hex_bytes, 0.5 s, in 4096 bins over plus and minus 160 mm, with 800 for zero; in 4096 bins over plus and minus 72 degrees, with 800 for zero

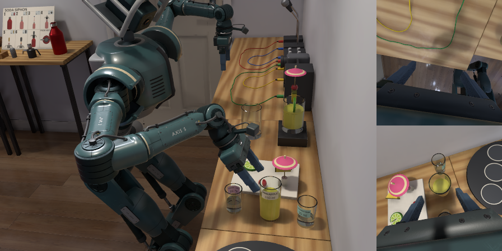R 131 618 801, 54 82 -16, -28 -1 -96, 79. L 114 560 1531, 0 100 0, -24 0 -97, 110. Base. Camera 742, -4 49 87, 100 8 0

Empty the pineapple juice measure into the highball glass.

8078118237FA811805482800800800800800800000800800800
